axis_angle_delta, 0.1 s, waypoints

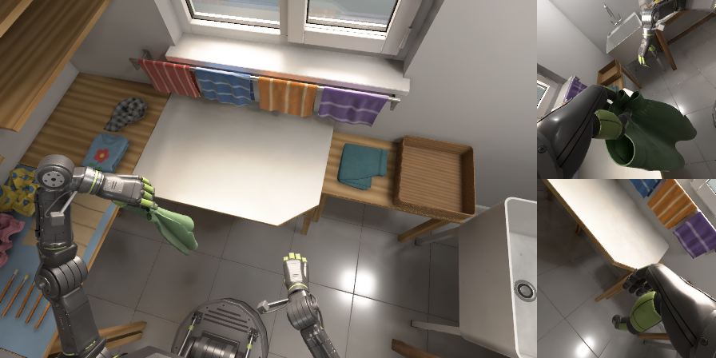R 445 -291 939, 2 1 -100, 94 34 2, 50, tips 15 14 124, 21 79 125, 4 79 125, -12 80 122, -27 82 109. L 506 143 1191, 2 -8 -100, -18 98 -8, 0, tips 24 -61 113, 21 -73 125, 5 -39 121, -13 -52 122, -27 -53 109. Base. Camera 389 -296 1887, 36 16 -92, 25 -97 -7

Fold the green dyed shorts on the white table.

right position: 0.3 -0.1 -0.2; rotation: 0.05 1.00 -0.07 0.2; gripper: 5.0; thumb: 0.0 0.0 0.0; index: 0.0 0.1 0.0; middle: 0.0 0.0 0.0; ring: 0.0 0.0 0.0; little: 0.0 0.0 0.0
left position: 0.4 -0.1 -0.1; rotation: 0.22 0.29 0.93 0.9; thumb: -0.3 -1.2 -0.8; index: 0.0 1.6 -0.4; middle: 0.1 0.5 -0.4; ring: 0.0 -0.1 0.0; little: 0.0 -0.1 0.0
base: 5.7 -2.5 0.1
